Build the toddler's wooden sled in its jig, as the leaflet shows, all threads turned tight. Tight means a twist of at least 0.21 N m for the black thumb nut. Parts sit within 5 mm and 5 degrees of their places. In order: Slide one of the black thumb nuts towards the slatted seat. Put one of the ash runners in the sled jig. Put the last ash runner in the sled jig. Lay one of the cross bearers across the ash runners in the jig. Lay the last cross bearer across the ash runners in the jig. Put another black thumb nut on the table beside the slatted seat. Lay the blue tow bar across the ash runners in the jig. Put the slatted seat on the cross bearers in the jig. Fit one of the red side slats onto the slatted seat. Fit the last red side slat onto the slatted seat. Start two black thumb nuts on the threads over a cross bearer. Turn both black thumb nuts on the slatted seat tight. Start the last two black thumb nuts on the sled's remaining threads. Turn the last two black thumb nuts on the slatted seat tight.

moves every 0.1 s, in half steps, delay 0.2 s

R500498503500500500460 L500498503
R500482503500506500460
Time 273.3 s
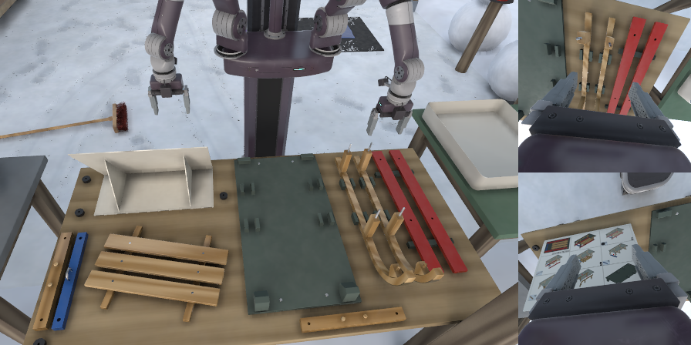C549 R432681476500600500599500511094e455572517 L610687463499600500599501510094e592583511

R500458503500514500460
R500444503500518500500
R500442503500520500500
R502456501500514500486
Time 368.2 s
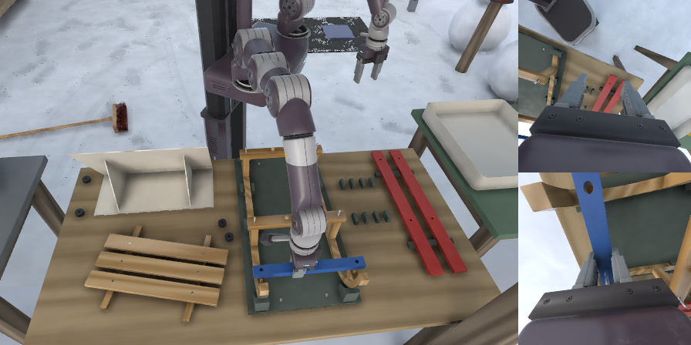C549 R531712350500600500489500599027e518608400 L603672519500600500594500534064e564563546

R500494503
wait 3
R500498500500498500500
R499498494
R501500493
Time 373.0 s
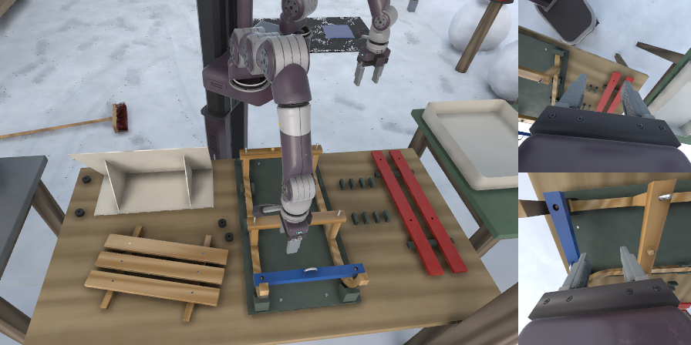C549 R522703367500600500480500598055e512590407 L602672513500600500596500527064e565562542

B499502477
B500500486
B500500478
B500500461
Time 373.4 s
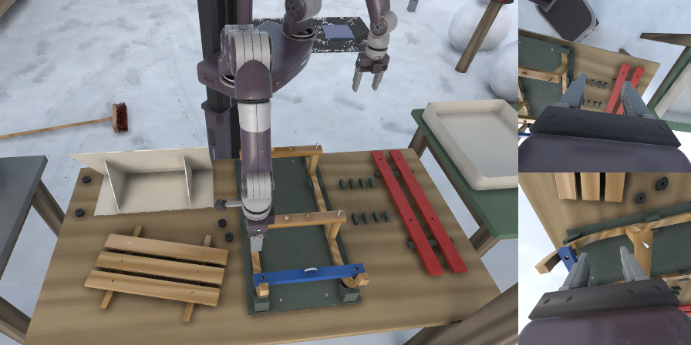C549 R502703368500600500492500600055e497590409 L599672504500600500599500515064e566563536

B500499448
B500499446
B500499454
B500500470
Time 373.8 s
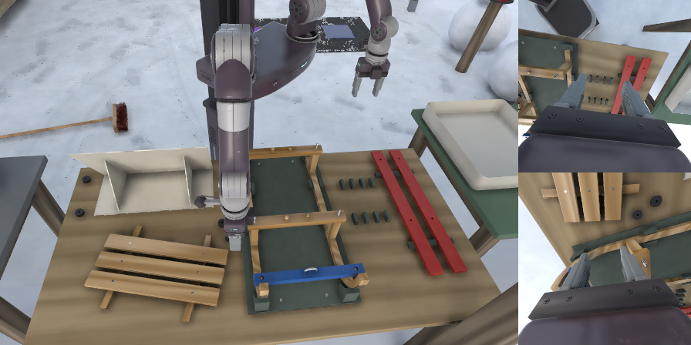C549 R486703368500600500502500600055e485590410 L596672494500600500600500505064e567563530

B501500486
B502499483
B504497467
B506495452
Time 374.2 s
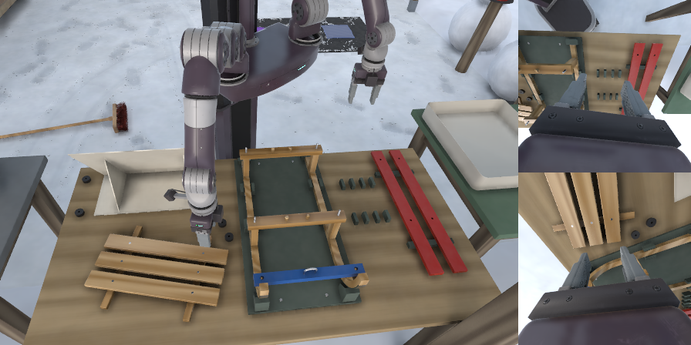C549 R470703371500600500512500599055e472590412 L592672485500600500600500495064e566563523

B506495447
B506496452
B504497466
B502498484
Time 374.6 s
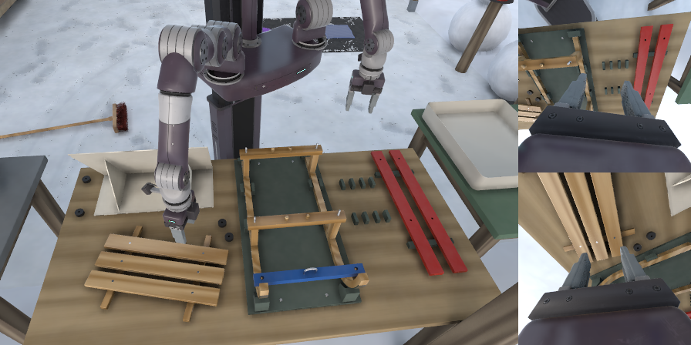C549 R448703374500600500525500597055e456590415 L585672469500600500598500481064e565563511

B503498485
B508497471
B512495454
B514494446
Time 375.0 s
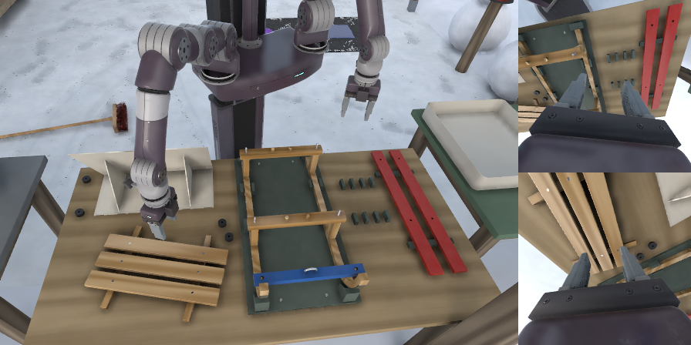C549 R439703377500600500532500595055e449590416 L581672463500600499597500475064e564563505

B513494450
B510496462
B505498480
hold
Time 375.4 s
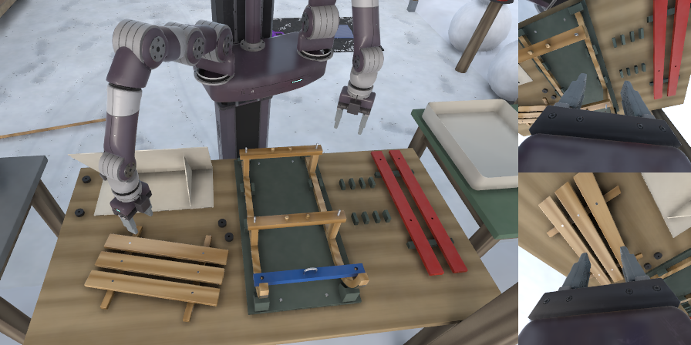C549 R418704381500600500545500589055e435590419 L572672445500600500592500461064e561563490

hold
hold
hold
hold
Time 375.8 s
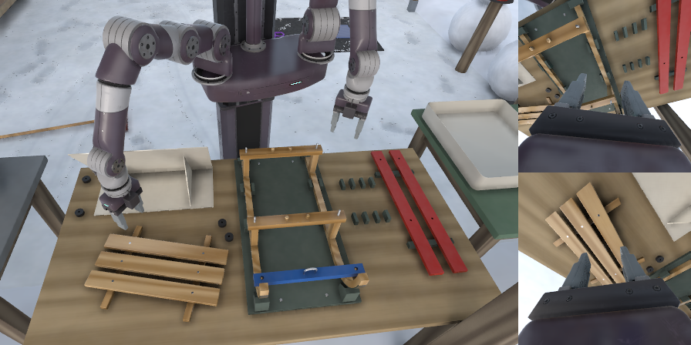C549 R416703383500600500547500588055e434590420 L571672445500600499591500459064e561563490

hold
hold
hold
hold
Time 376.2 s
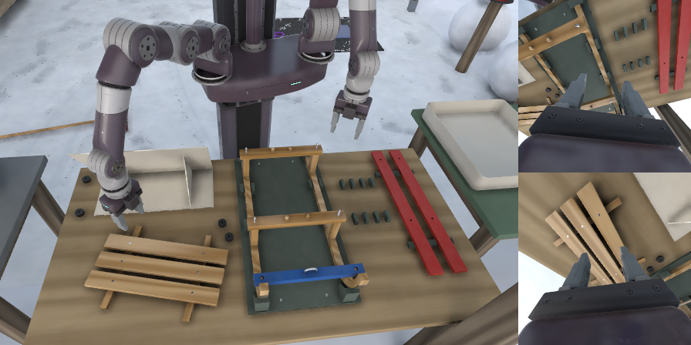C549 R415703382500600500547500588055e434590420 L570672444500600500591500459064e561563490

R508514496500496500500
R516534487500492500500
R524556476500486500500
R531570471500480500500
